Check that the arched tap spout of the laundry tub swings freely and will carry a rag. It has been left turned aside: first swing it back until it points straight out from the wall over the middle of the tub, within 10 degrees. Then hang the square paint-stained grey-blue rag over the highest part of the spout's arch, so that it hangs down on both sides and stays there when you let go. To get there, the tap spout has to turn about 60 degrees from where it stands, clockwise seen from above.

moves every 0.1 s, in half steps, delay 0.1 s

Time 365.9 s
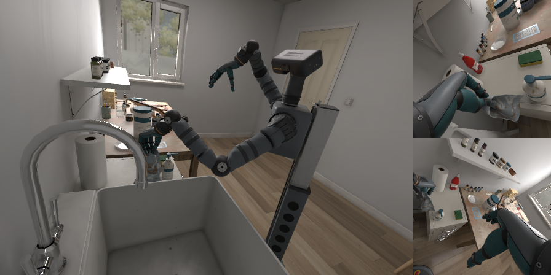C522 R521524489500600500408500539096t515488623i521606624m504606625r487607622l472604602e578499534 L450595435490599501583509445000t514463625i522452625m508451625r487453622l472451609e525586400

L521428435503478512500
L522428433503476512500
L522432438501478512500
L521438446501480512500
L516448457502484510500
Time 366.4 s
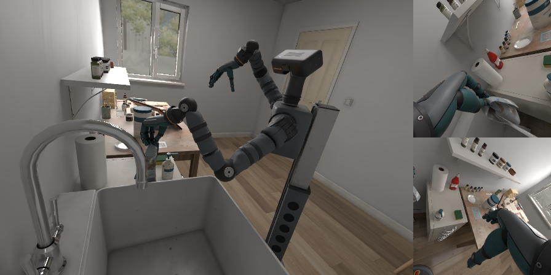C522 R521524489500600500408500539096t515488623i521606624m504606625r487607622l472604602e578499534 L455576416478597500591521464000t514463625i522452625m508452625r487453622l472451609e527583390

L512462468502488505500
L509478480501492503500
L506490492
hold
hold
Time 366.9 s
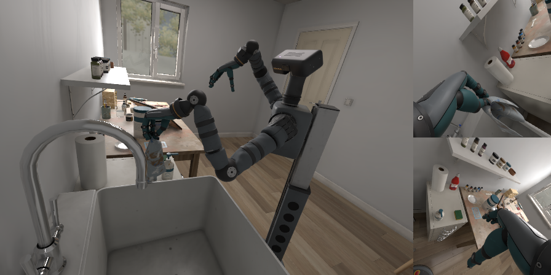C522 R521524489500600500408500539096t515488623i521606624m504606625r487607622l472604602e578499534 L457567408473596499593526474000t514463625i522452625m508452625r487453622l472451609e528580387

hold
hold
hold
hold
hold
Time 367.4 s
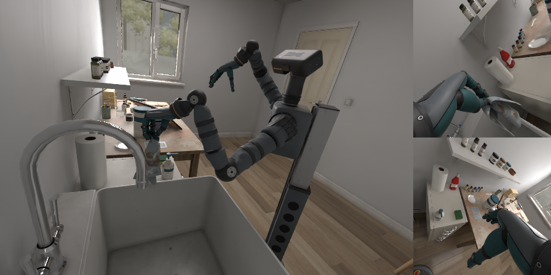C522 R521524489500600500408500539096t515488623i521606624m504606625r487607622l472604602e578499534 L457567408473596499593526474000t514463625i522452625m508452625r487453622l472451609e527580387

hold
hold
hold
hold
hold
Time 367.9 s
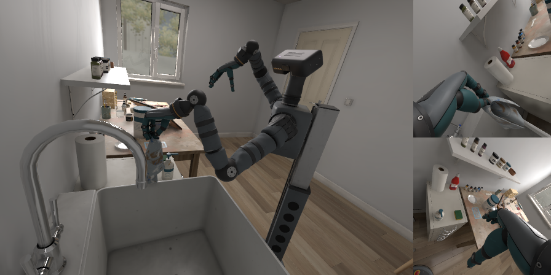C522 R521524489500600500408500539096t515488623i521606624m504606625r487607622l472604602e578499534 L457567408473596499593526474000t514463625i522452625m508452625r487453622l472451609e527580387

hold
hold
hold
hold
hold
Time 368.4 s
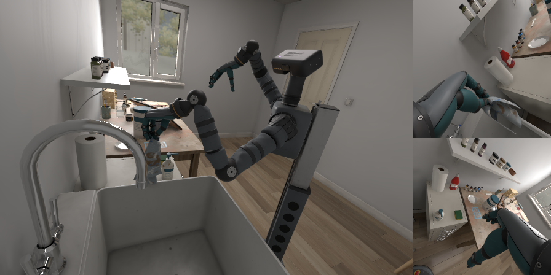C522 R521524489500600500408500539096t515488623i521606624m504606625r487607622l472604602e578499534 L457567408473596499593526474000t514463625i522452625m508452625r487453622l472451609e527580387

L502498501
hold
hold
hold
hold
